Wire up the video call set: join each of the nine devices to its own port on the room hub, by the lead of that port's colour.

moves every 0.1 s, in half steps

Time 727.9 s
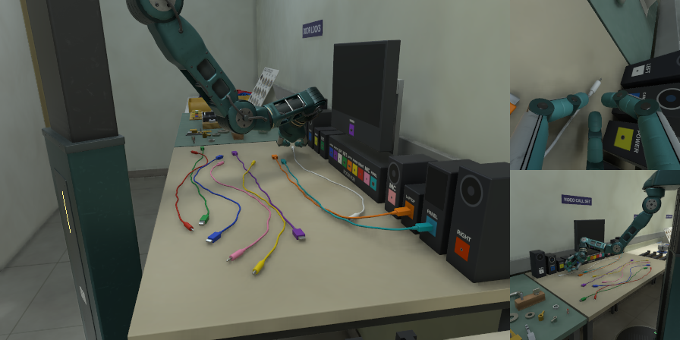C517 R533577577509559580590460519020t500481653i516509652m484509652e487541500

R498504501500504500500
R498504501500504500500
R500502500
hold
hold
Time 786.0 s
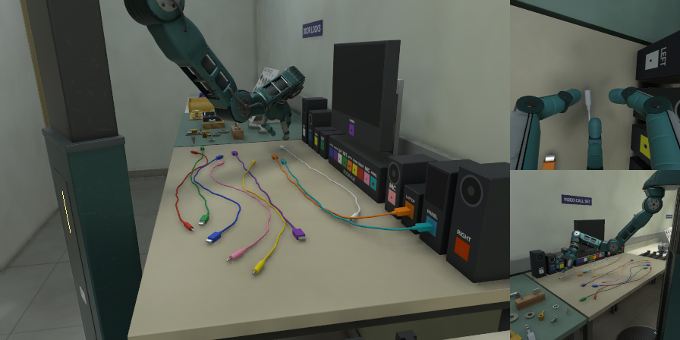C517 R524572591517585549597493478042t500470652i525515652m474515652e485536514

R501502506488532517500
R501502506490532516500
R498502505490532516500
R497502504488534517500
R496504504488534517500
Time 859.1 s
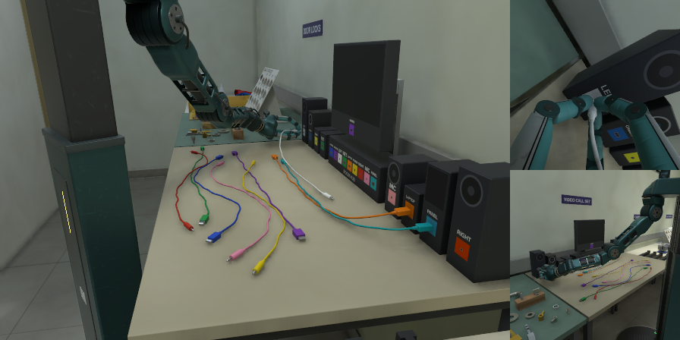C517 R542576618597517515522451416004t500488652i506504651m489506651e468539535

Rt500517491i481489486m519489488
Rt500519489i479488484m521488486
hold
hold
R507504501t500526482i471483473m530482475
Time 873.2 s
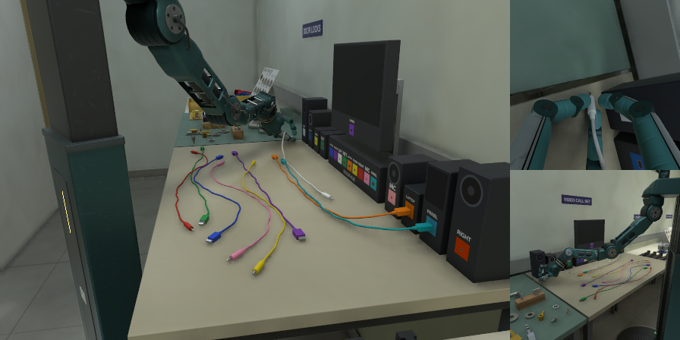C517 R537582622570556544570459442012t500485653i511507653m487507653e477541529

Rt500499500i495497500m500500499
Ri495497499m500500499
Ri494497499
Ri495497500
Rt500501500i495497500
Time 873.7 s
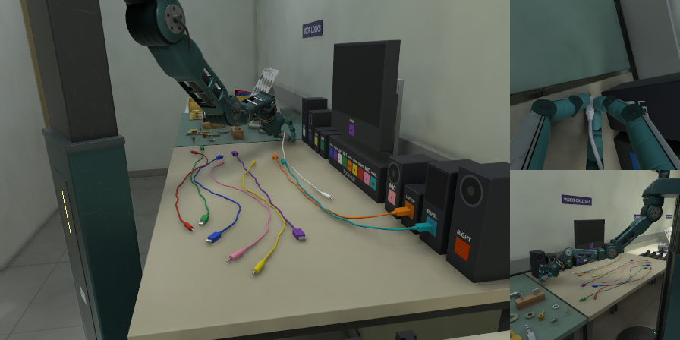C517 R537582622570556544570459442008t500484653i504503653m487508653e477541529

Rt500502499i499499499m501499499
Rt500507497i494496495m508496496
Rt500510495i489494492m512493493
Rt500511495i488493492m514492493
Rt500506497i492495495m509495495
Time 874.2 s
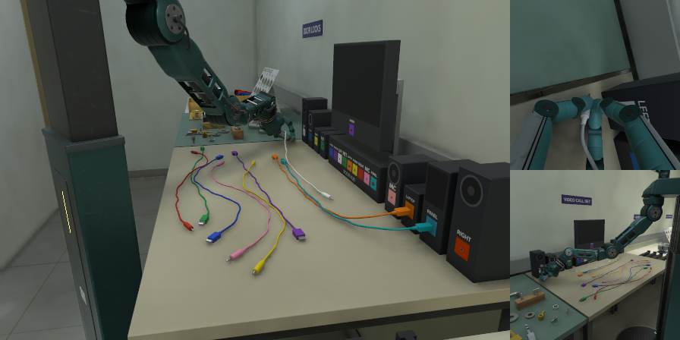C517 R537582622570556545570459442000t500488651i501501651m490506651e477541529

Rt500504499i494497497m507496497
Rt500502502i499500502m502499502
Rm502499501
Rt500505500m504498500
Rt500507499m507496499
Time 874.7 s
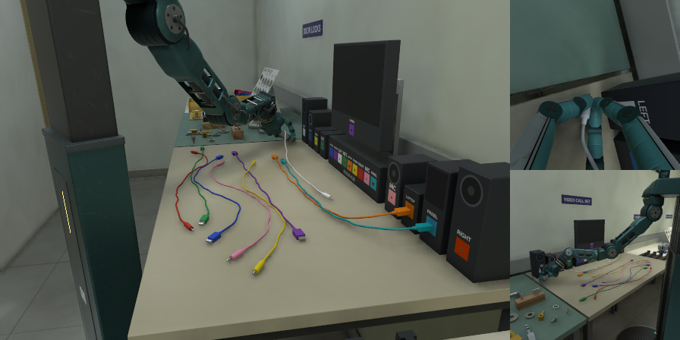C517 R537582622570556545570459442001t500488654i502501654m489506654e476541529

Rt500508499
Rt500509498m508495498
Rt500510498m509495498
Rt500509496i493496496m509495495
Rt500515492i485491490m517490489
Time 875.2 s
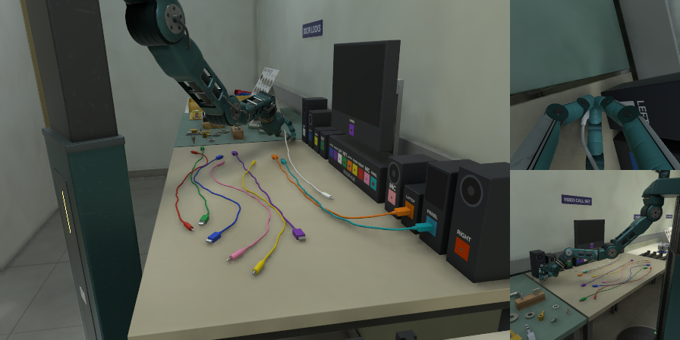C517 R537582622570556545570459442000t500491656i504502655m492505656e476541529

Rt500521488i478487484m524486483
Rt500522487i477486482m525486482
Rt500521488m524486483
hold
hold
Rt500514491i484491487m517490487
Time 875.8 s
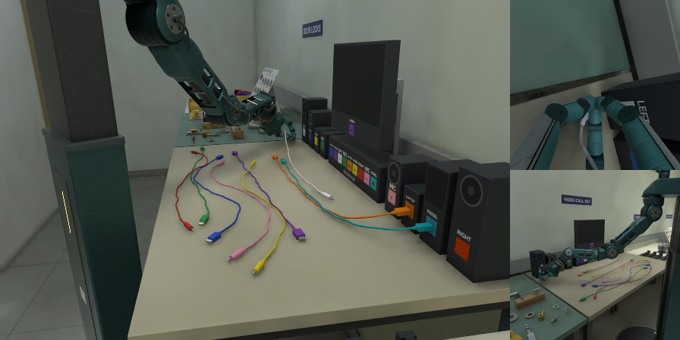C517 R537582622570556545570459442000t500492654i504502654m493504654e476541529

Rt500501496i499499495m503498495
Rt500490498i511506498m492505498
Rt500489499i512507499m490506499
Ri510506501
Rm494503501
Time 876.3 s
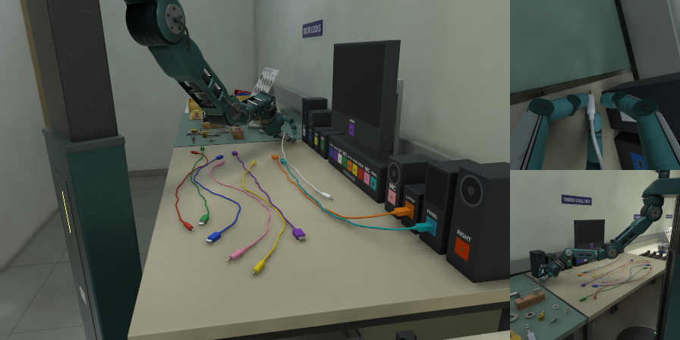C517 R537583622570556544570459442018t500482652i515508652m485509652e476541529

Rm498501500
hold
hold
hold
R499500498497498504500
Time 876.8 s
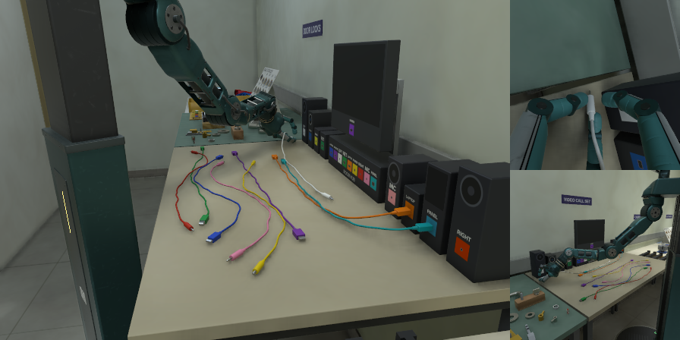C517 R537583622569557544571459442022t500481652i516509653m483510652e476541529

R499500498493494508500
R499500498492494511500
R496500497493494513500
R494502496493494513500
R495498498492494511500
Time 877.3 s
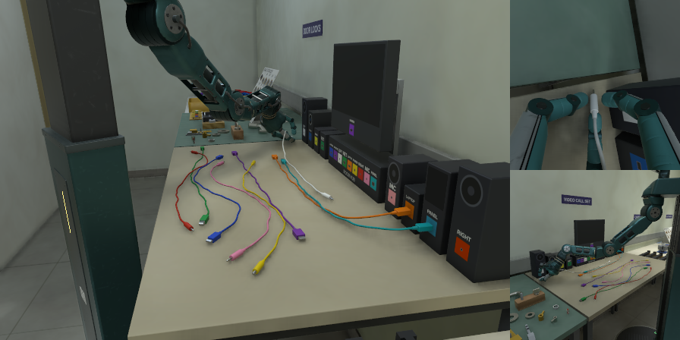C517 R536582621561566544577462449022t500481652i516509653m483510652e479538530

R496500497492494511500
R496500497492494511500
R499500498
hold
hold
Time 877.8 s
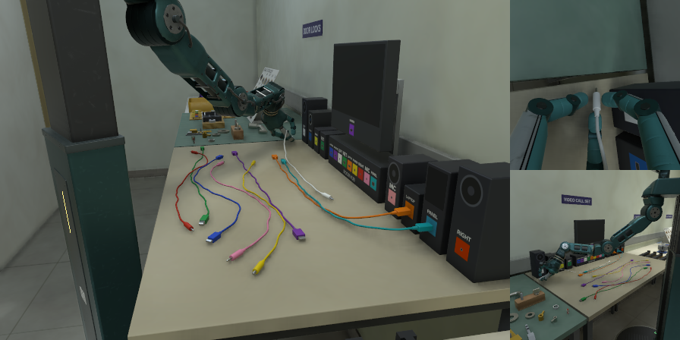C517 R535582621556571543581465453022t500481652i516509653m483510652e482535532

hold
R501502502
R502504504
R503504505
hold
R501502502
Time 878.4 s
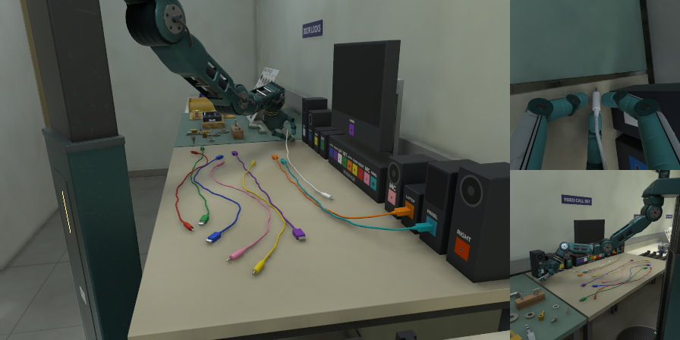C517 R536582622556571543581465453022t500481652i516509653m483510652e482533533

hold
hold
Rt500505500i494497500m505497500
hold
Rm505497500
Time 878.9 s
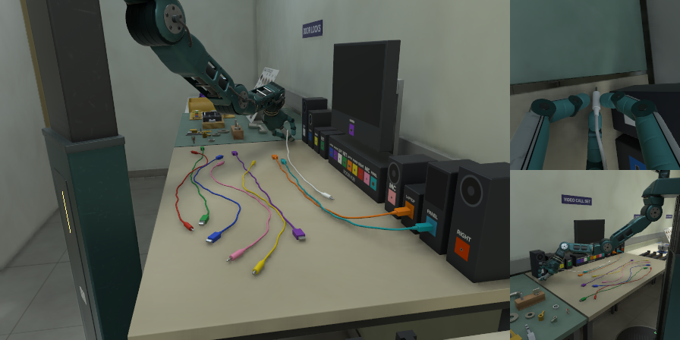C517 R536582622556571543581465453014t500484652i513507653m486508652e482533533

Rm503498500
Rm503498500
Ri498499499m505497500
hold
Rm502499499
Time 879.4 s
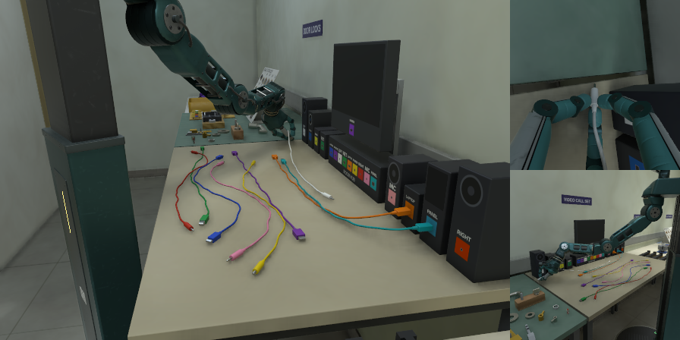C517 R536582622556571543581465453009t500485652i511506653m490506653e482533533

Rt500501500m500500499
Ri498499500m498501499
Rt500502500m498501499
Rm498501499
Rt500502499i498499499m499500500
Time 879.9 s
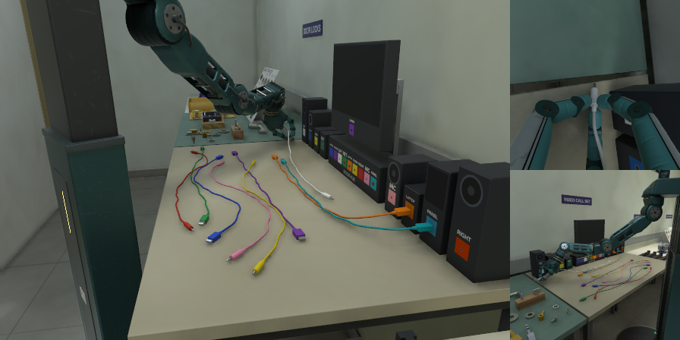C517 R536582622556571543581465453009t500486653i510506653m489506652e482533533

Rm501500501
hold
hold
Rt500499500i499500500
Rt500505498i493496496m508496496
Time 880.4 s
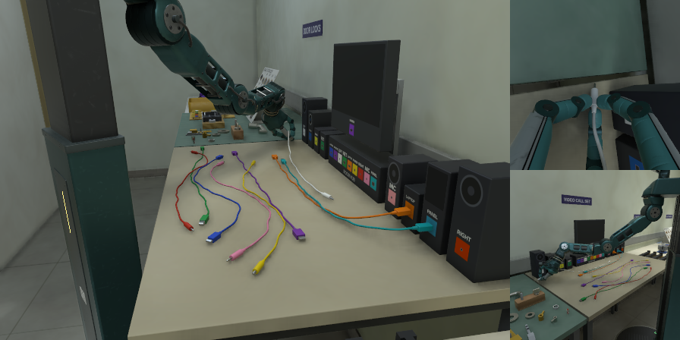C517 R536582622556571543581465453009t500487652i510506653m488507653e482533533

Rt500512494i484491490m516491490
Rt500519490i477487483m523486483
hold
Rt500515492i481489487m519489487
hold
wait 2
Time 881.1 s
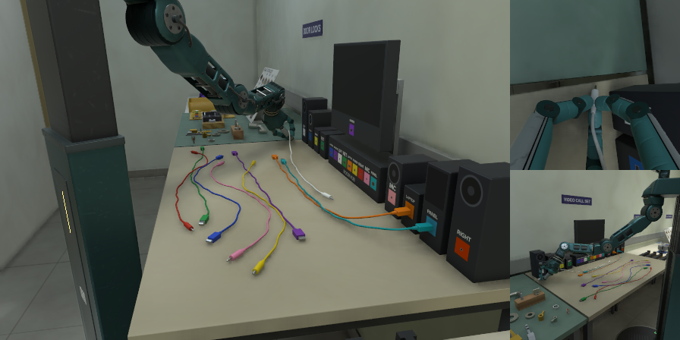C517 R536582622556571543581465453004t500488652i508504651m491505652e482533533

R500500500
R500494500
R500488500
R502486499
R500492500
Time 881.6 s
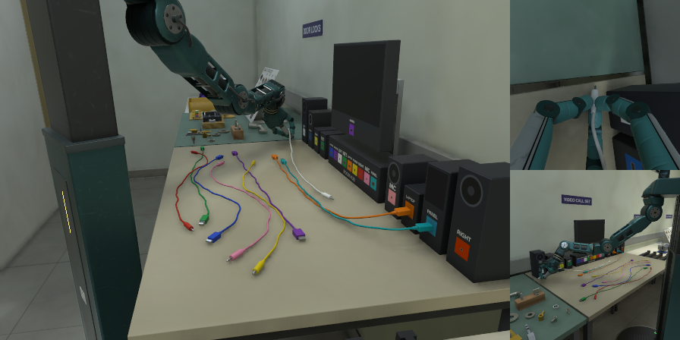C517 R536580622556571543581465453004t500488652i508504651m491505652e482533533

hold
hold
hold
R500500500502504499500
R499498498505508497500
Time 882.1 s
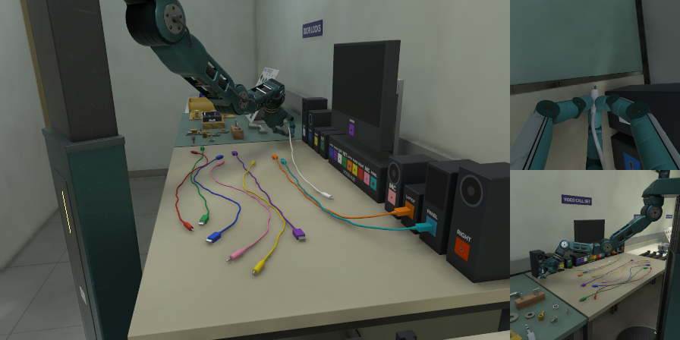C517 R536579622556571543580465452004t500488652i508504651m491505652e482534533

R496498496509514495500
R495498494510518493500
R495498494510520493500
R494498496510520493500
R494498496512520492500
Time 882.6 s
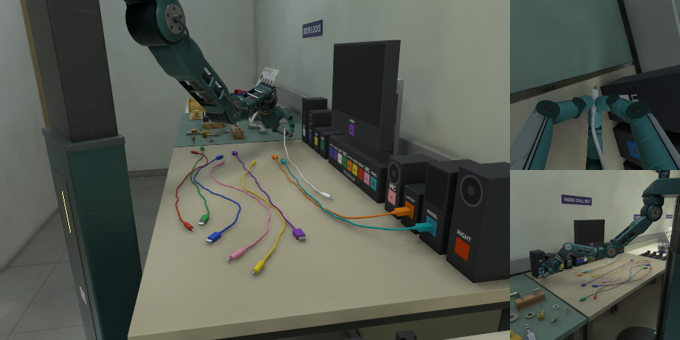C517 R535578620566564539570465438004t500488652i508504651m491505652e477540530

R496498496512520492500
R496496496512520494500
R496496496512522494500
R494498496510520493500
R496498496510520493500
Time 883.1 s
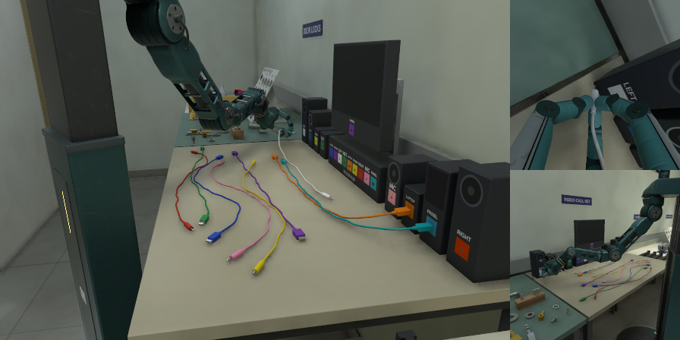C517 R534577619576557532556469424004t500488652i508504651m491505652e471545528

R498500496510518493500
R500502496510518493500
R501504497508518494500
R501504497508516494500
R502502499510516493500
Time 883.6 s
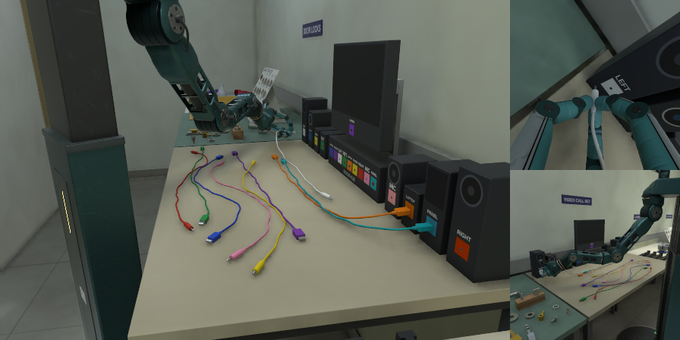C517 R534576618584549523540473412004t500488652i508504651m491505652e467545528

R501502497510516493500
R501502497509518495500
R503504496509518495500
R503502496508518494500
R501502497508516494500
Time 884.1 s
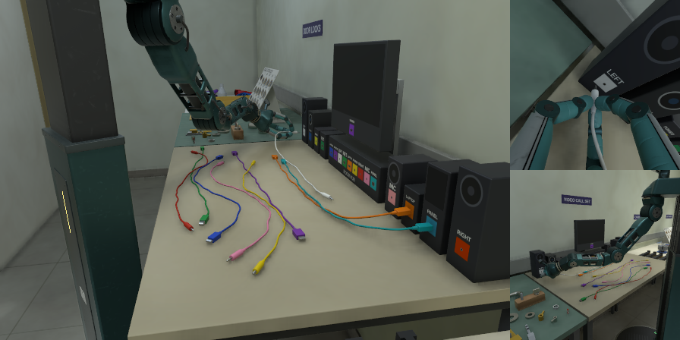C517 R535576616589543513524479405004t500488652i508504651m491505652e465544530

R502502499511516495500
R503504496509516495500
R501502497506514495500
R500502500504510496500
R500502500504506498500
